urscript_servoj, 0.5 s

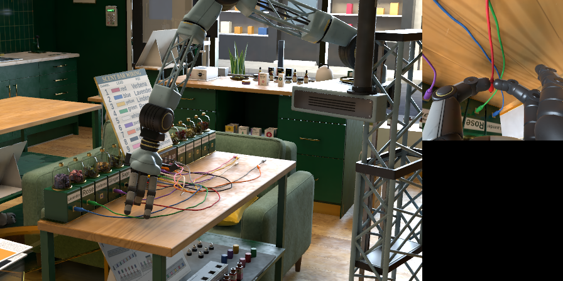R joints -45 63 17 94 -52 15 -42, 456 650 925, 10 23 -97, -79 61 6, 4, tips 0 -16 158, 30 96 175, 0 11 160, -30 102 173. Torso joints 753. Base. Camera -1015 1937 1569, 65 -73 -22, -74 -67 2
servoj([-0.7907, 1.1013, 0.3015, 1.6387, -0.9001, 0.2606, -0.7258])
rq_move(248)
set_thumb([0.000, -0.016, 0.158])
set_index([0.030, 0.096, 0.175])
set_middle([0.000, 0.011, 0.160])
set_ring([-0.030, 0.102, 0.173])
set_torso([0.753])
set_base([0.000, 0.000, 0.0000])

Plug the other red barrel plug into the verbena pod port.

servoj([-0.7267, 1.0819, 0.3312, 1.6172, -0.8002, 0.2867, -0.6465])
rq_move(255)
set_thumb([0.000, -0.009, 0.154])
set_index([0.030, 0.095, 0.176])
set_middle([0.000, -0.002, 0.152])
set_ring([-0.030, 0.098, 0.175])
set_base([0.000, 0.000, 0.0002])
